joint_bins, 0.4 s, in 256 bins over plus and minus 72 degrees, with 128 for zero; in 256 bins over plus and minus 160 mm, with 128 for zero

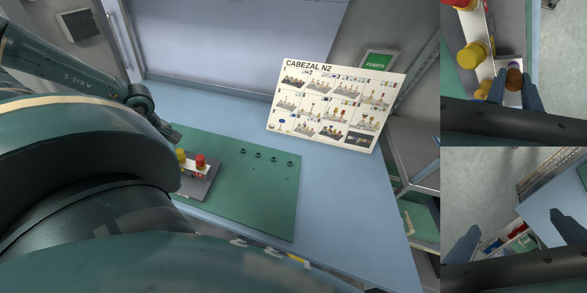R joints 116 56 -93 121 -68 98 -114, 358 -214 330, 0 0 -100, 0 100 0, 110. L joints 30 121 -69 134 -93 48 -62, 197 449 122, 0 0 -100, -99 -14 0, 23. Torso joints 489. Base. Head 47 46. Camera 84 59 559, 47 51 -72, 73 -68 0

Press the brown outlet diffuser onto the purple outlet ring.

128 128 128 128 128 128 128 255 127 126 128 127 126 127 129 29 128 128 128 128 128 128
